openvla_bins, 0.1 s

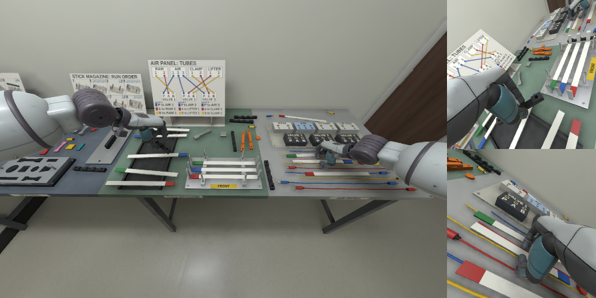R 496 65 770, 0 67 74, 2 -74 67, 5, tips 24 39 133, 27 74 135, 9 55 79. L -269 -24 631, -1 66 75, -61 59 -53, 4, tips 22 -40 153, 24 -73 154, 9 -55 79. Base. Head 0 48. Camera 1435, 0 -67 -74

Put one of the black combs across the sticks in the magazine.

128 128 128 128 128 128 0 128 128 128 128 128 128 128 128 128 148 133 123 128 143 144 0 128 128 128 128 128 128 128 128 128 128 128 128 128 128
